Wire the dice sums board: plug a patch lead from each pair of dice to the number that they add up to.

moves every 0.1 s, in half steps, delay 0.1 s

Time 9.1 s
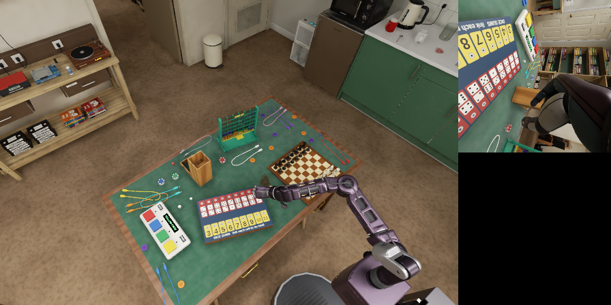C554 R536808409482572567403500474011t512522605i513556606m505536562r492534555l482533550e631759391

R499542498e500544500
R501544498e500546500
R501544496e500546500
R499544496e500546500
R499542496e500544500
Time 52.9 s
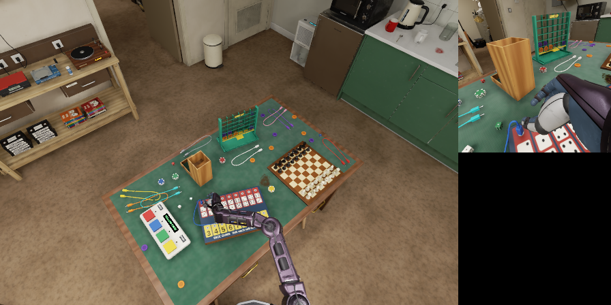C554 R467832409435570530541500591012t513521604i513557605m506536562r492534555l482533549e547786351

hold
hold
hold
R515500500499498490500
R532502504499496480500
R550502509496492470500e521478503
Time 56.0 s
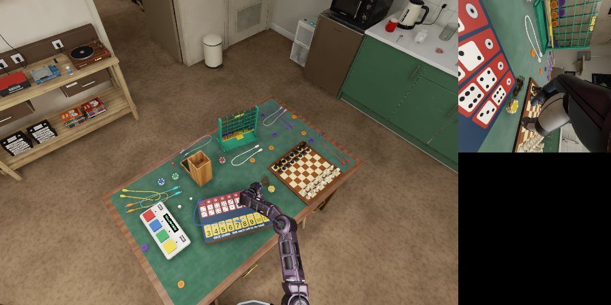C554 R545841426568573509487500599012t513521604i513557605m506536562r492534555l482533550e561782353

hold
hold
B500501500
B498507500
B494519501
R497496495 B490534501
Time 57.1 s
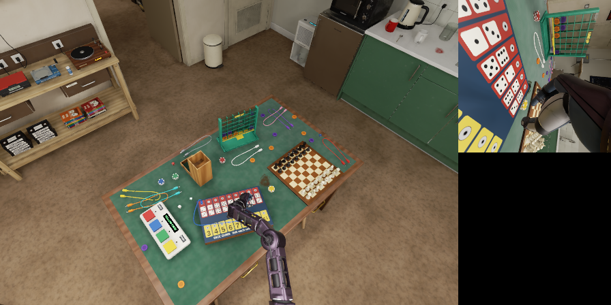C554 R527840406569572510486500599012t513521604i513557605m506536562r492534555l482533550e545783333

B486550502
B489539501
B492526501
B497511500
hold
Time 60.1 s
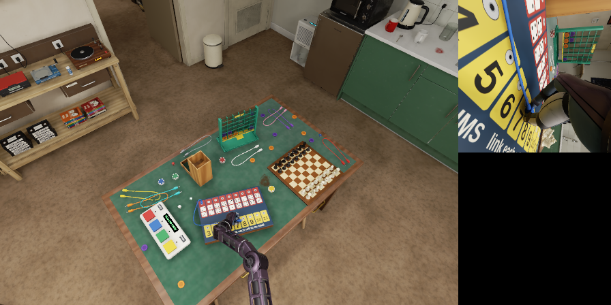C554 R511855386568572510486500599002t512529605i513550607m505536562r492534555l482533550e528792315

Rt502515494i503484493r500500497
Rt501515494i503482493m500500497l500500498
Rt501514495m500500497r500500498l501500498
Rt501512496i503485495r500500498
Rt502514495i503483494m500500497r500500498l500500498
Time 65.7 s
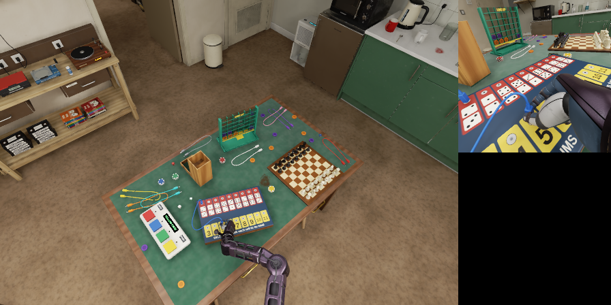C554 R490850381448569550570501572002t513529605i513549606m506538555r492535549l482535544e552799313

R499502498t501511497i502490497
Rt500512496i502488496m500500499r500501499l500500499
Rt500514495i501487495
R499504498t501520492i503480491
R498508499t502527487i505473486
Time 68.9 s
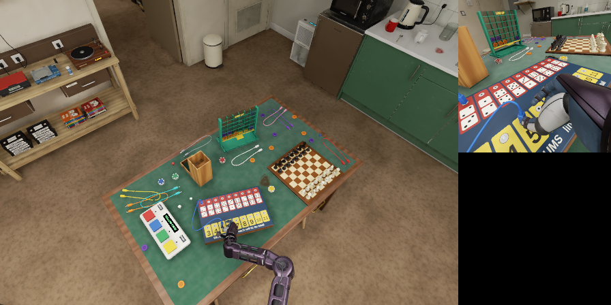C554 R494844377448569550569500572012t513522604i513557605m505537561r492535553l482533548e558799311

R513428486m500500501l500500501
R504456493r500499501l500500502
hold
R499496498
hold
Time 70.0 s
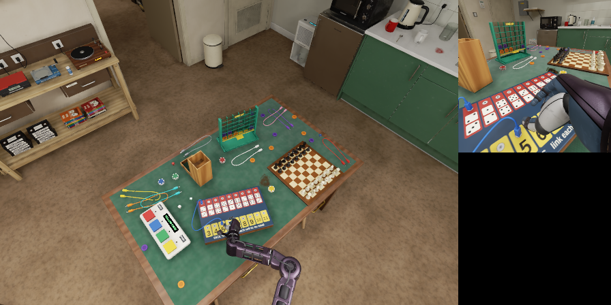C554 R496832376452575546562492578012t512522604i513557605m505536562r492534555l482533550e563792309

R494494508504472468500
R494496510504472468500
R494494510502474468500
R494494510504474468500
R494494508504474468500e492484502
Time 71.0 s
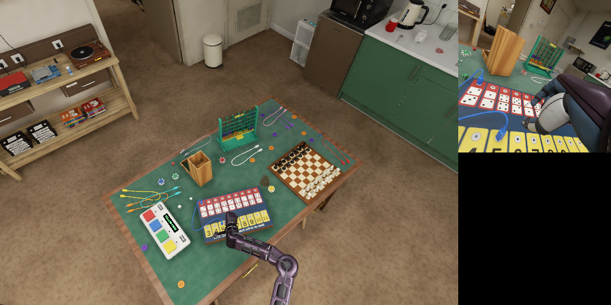C554 R494831381479592534511467594012t512522604i513557605m505536562r492534555l482533550e560787310

R494496508503474466500
R494496508504474468500
R493496506504474468500
R493496506502474468500
R493496506502474468500e481482505
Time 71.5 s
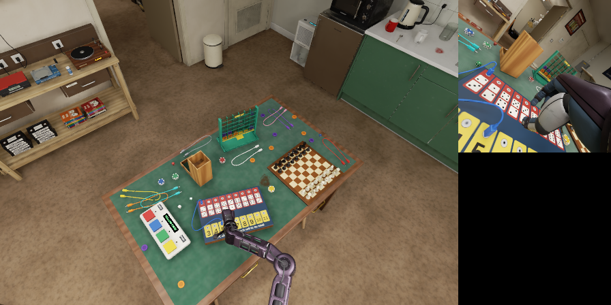C554 R493830383497594534481466592012t512522604i513557605m505536562r492534555l482533550e557785311

R494496508504474468500
R494496508504474468500
R493496506503474466500
R493496506503472466500
R493498506502472468500
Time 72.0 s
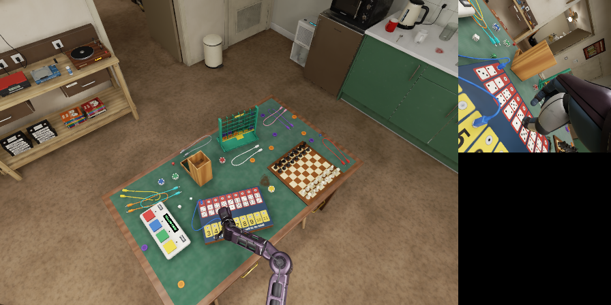C554 R493830385515591538453473584012t512522604i513557605m505536562r492534555l482533550e553781312

R495498505502474468500
R496496507504474468500
R493496506504474468500
R495498505504474468500
R495498503502474468500e486498502
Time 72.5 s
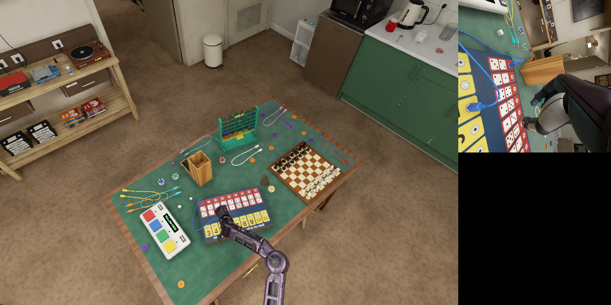C554 R492829388529584545430487570012t512522604i513557605m505536562r492534555l482533550e548779313

R497498505503478472500
R497498503503482479500
R496498501501490487500
hold
hold
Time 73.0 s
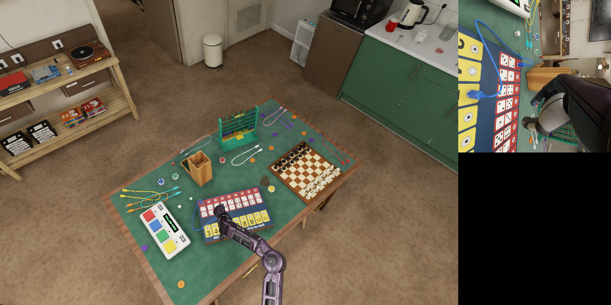C554 R491829389537578551419500559012t512522604i513557605m505536562r492534555l482533550e545778313

hold
B500502499
B500510496
B499521492
B498532488
B498542484
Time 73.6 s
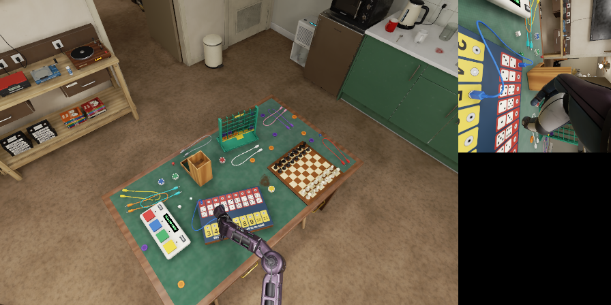C554 R490829387538578550420500560012t512522604i513557605m505536562r492534555l482533550e541778308

B498551481
B498559478
B498565475
B498569474
B498571474
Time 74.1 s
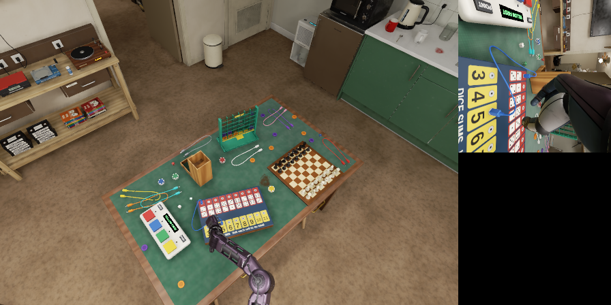C554 R482829372541578547424500565012t512522604i513557605m505536562r492534555l482533550e529778292

B498571473
B498570473
R499498498 B498565475
B498560477
B498554480
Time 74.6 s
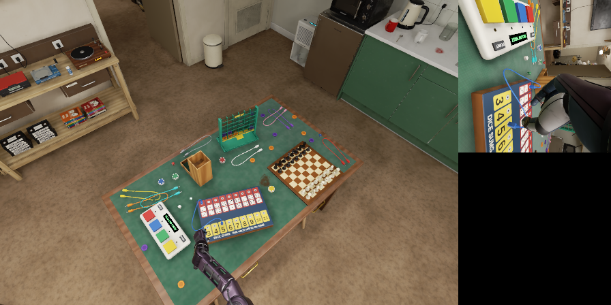C554 R468829354545578543431500572012t512522604i513557605m505536562r492534555l482533550e508778270

B498545483
B499535487
B499524491
B500512495
B501504498
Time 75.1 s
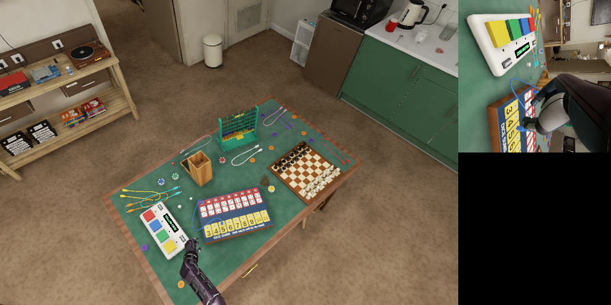C554 R460829343548578541435500576012t512522604i513557605m505536562r492534555l482533550e495778257

B506503498
B512507497
B520511494
B526515492
B533519490
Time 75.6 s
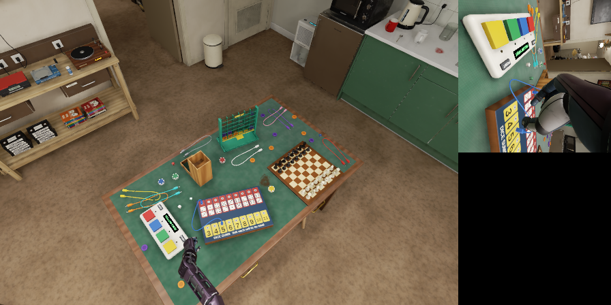C554 R458829346548578540436500577012t512522604i513557605m505536562r492534555l482533550e491778259

B538522489
B544524487
B548527486
B553530484
B557532483
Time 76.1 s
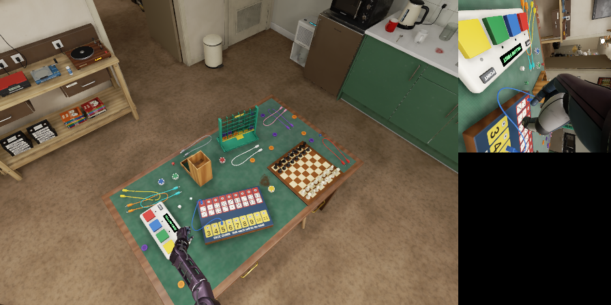C554 R448829359550578538439500579012t512522604i513557605m505536562r492534555l482533550e478778272

B560533482
B562535481
B565537480
B567537480
B568537480
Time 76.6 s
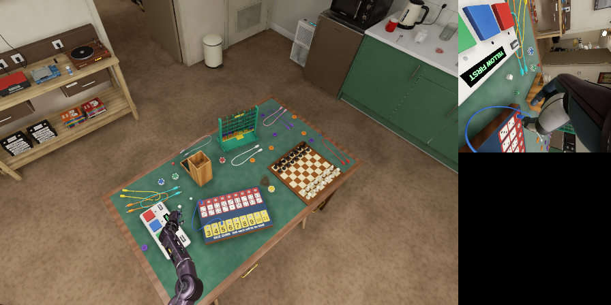C554 R435829381552578535445500583012t512522604i513557605m505536562r492534555l482533550e459778291

B567537480
B566537480
B565536480
B562535481
B561534482
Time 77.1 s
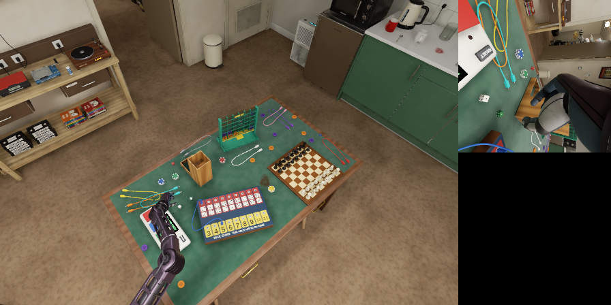C554 R420829409555578531451500587012t512522604i513557605m505536562r492534555l482533550e435778319

B557532483
B553529484
B548527485
B544525486
B538522488
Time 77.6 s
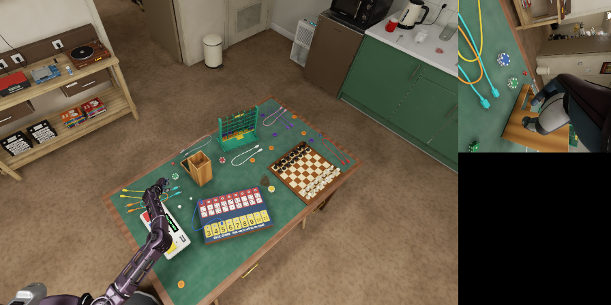C554 R411829430556578527456500590012t512522604i513557605m505536562r492534555l482533550e421778338

B533519490
B527515492
B520511494
B513507496
B506504498
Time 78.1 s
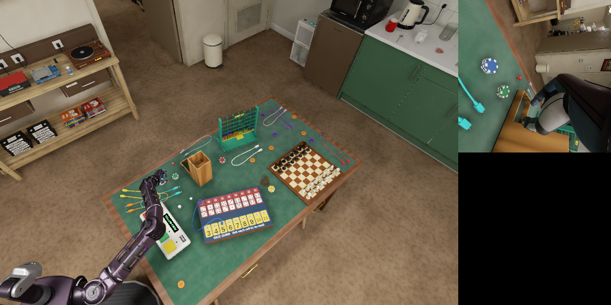C554 R406829441557578525459500591012t512522604i513557605m505536562r492534555l482533550e415778348

hold
hold
hold
hold
hold
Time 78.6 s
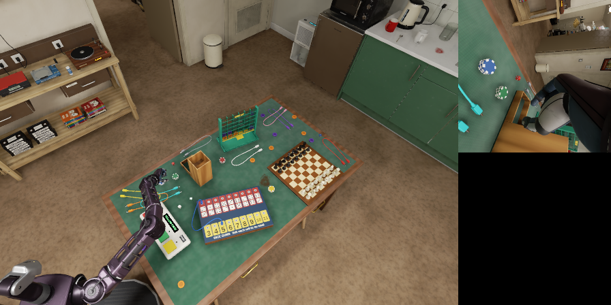C554 R406829441557578525459500591012t512522604i513557605m505536562r492534555l482533550e415778348

hold
R504522499
R510550499
R519578501500498500500
R521586503
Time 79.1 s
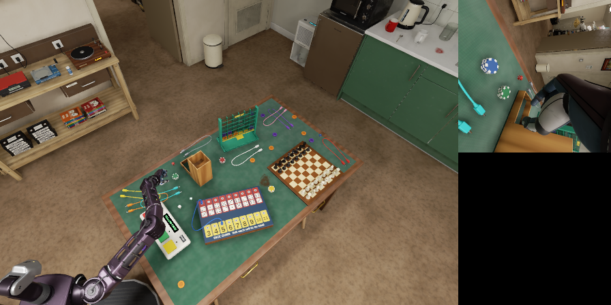C554 R407833441557578525459500591012t512522604i513557605m505536562r492534555l482533550e415781349

R521580501
R515564500
R506536498
hold
R498500499
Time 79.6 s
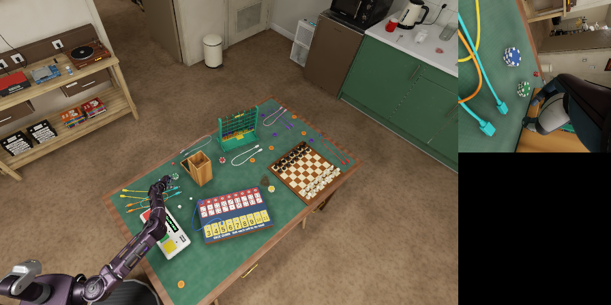C554 R411850442557578526459500591012t512522604i513557605m505536562r492534555l482533550e414790350

hold
R499498498
R499512498499498498500
R502534499501496498500e493514506
R502554501502494499500
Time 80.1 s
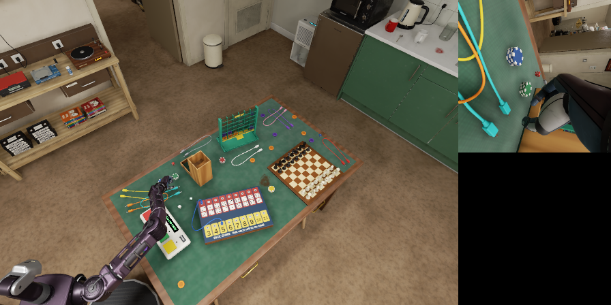C554 R411852442557578526458500591012t512522604i513557605m505536562r492534555l482533550e414791350

R502558499
R499552498
R499540498
R498526499500500500500
R498512499
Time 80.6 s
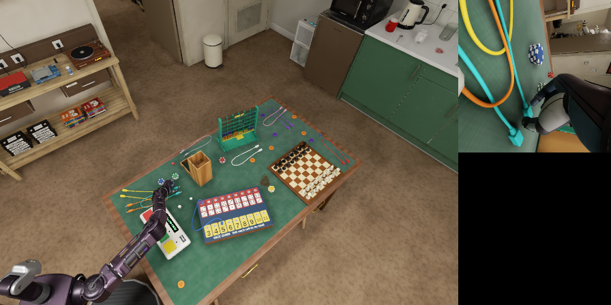C554 R412864442556578528456500590012t512522604i513557605m505536562r492534555l482533550e412797352

hold
Rt501503500i500497500
Rt501508498i501492498m500500498r500500499l500500498
Rt502513497i502487497m500500497r500500497
Rt502513496i502487496l501500498
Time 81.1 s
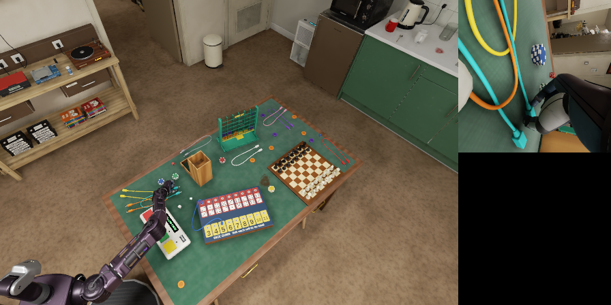C554 R412865443556578528456500590005t512527603i513553604m505536561r492534555l482533549e411798352

Rm500500497l501501498
Rt501508498i502491497r500500498
Rm500500497r500500498l500500498
Rt501508498i502490497r500500498l500500498
R499496496m500500497r500500498
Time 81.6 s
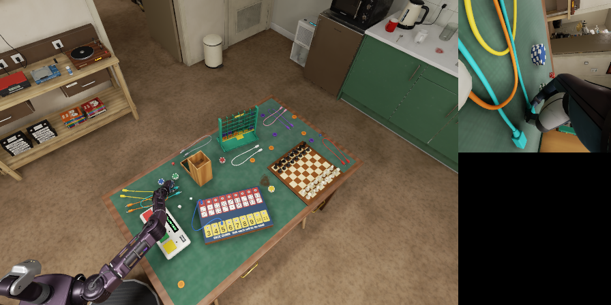C554 R412865443556578528456499590001t513530603i514551604m505536557r492534551l482534546e411798352

R499474496t501509497r500500498l500500498
R499448498
R499422498499502504500t501506498i500494498m500501498r500501498l500501498
R501412496499504511500t500502500i499497500l500501499
R502414491499508521500m500501500r499501500e521448480
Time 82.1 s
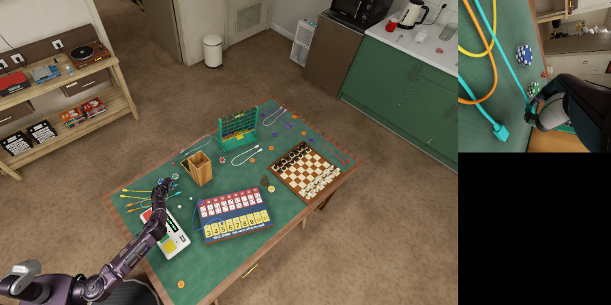C554 R412855442555579527457499590001t513530603i514550604m505537554r492534548l482534544e413794351

R501422489498510532500r499501500l500500501
R503428489498514538500t501505499i501495499r500501501
R503432489496514540500m500500501
R505436488498514540500
R505438488498514540500i501494498
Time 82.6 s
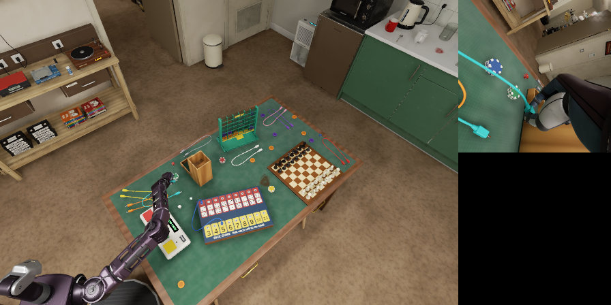C554 R412838440534591521467490594002t513529604i513550605m506538554r492535549l482534544e419784346

R505438488498514540500t500505499
R505440488497514542500
R505440488497514542500
R505440486496516540500
R503440487498516540500
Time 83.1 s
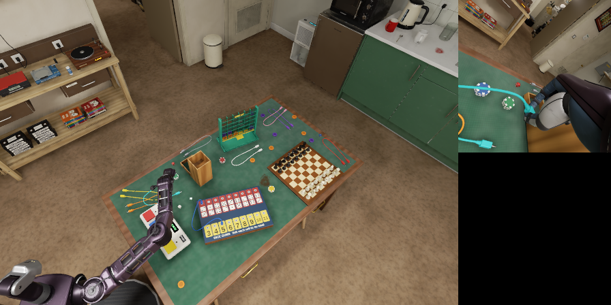C554 R413823437501599517485484597002t512529604i514550605m506538554r492535549l482534544e423782341

R505440486498514540500
R505440486498514540500
R505440488496514540500t501506498e504488493
R505440486496516540500e506486490
R505442486498514540500e507490488
